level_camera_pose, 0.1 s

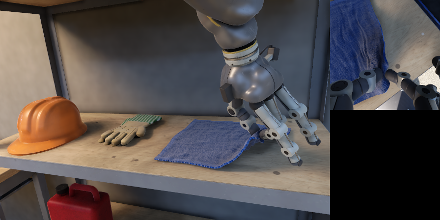R 192 202 477, 31 92 24, 53 5 -85, 3, tips 0 -16 175, 30 95 177, 0 10 176, -30 95 177. Camera 299, -2 28 96, 100 8 0
R548551369531592524553505415003t500500500i500500500m500500500r500500500

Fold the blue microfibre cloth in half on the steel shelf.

R542544372532588534569503428000t500508496m500488495
